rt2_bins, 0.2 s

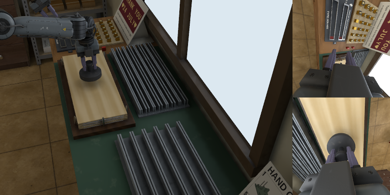R 400 -167 146, 0 0 -100, -100 0 0, 35. L 288 263 200, 48 0 -88, 88 0 48, 34. Base. Camera 259 -1464 1021, 23 74 -64, 95 -30 0

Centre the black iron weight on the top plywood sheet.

0 128 128 128 128 128 128 255 128 128 128 128 128 128 164 128 126 128
